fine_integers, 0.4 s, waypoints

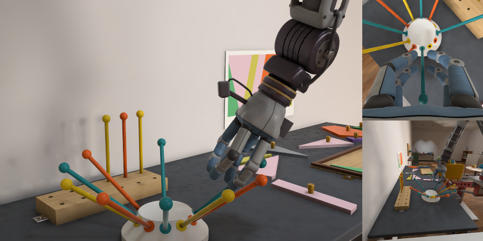R 258 -485 112, 40 -34 -85, -64 -77 1, 18, tips 18 -17 147, 18 17 147, -18 17 147, -18 -17 147. Base. Camera 758 -49 326, -67 -72 -18, -74 68 0
25791,-48518,11176,26868,-9644,7551,1819,1842,-1710,14681,1842,1709,14651,-1842,1673,14687,-1842,-1678,14651,0,0,0

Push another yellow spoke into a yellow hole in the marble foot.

25931,-50076,15343,27640,-7391,7227,1749,1842,-1761,14678,1842,1688,14686,-1842,1735,14708,-1842,-1632,14678,-4,-2,0
